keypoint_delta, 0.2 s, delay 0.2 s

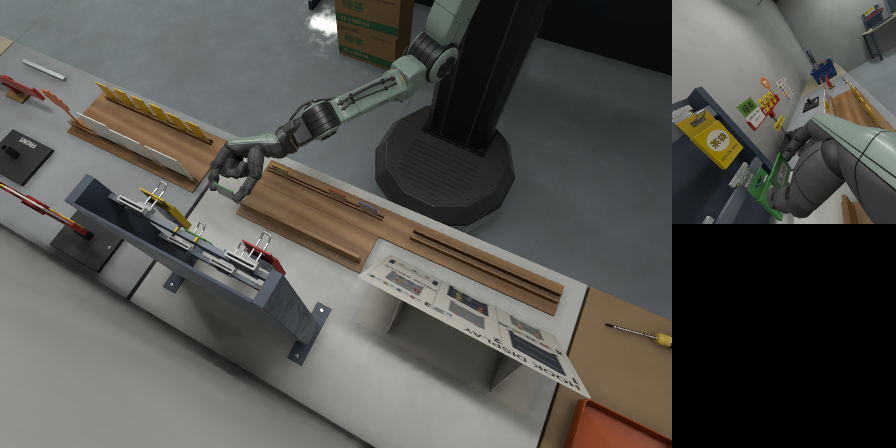R -314 795 439, -47 32 -82, -87 -1 49, 28, tips 19 24 148, 19 88 150, 8 54 76, -13 51 67. Base. Camera 997, -8 91 40, 100 8 0

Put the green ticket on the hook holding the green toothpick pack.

R452484452486498507513498492t501512498i502488498m500499501r500500500 B500500500
